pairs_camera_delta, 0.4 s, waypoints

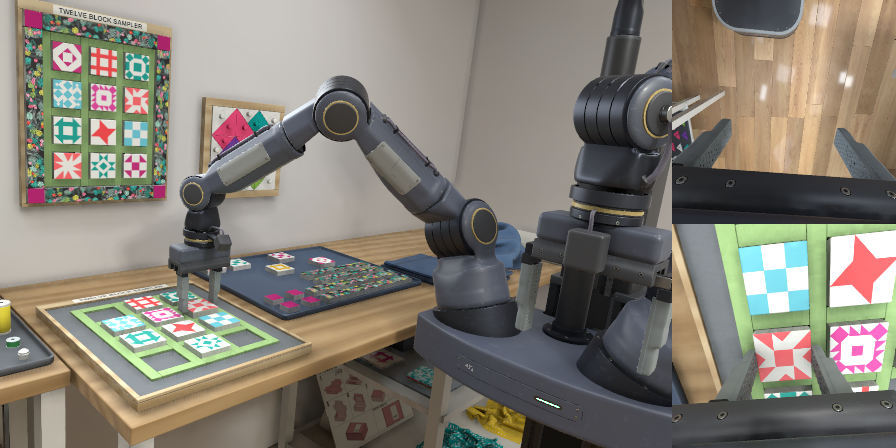R -274 156 1048, -9 98 20, -70 8 -71, 56. L 248 115 532, -9 98 20, 70 20 -69, 110. Base. Camera 421, 9 -98 -19

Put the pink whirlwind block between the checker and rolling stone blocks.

R: position x=-1 y=+4 z=+1 rotation rx=+0.1 ry=-0.5 rz=-0.2 grip=+15 | L: position x=+0 y=+0 z=+0 rotation rx=+0.0 ry=+0.0 rz=+0.1 | base forward=+0 left=+0 turn_left=+0.0
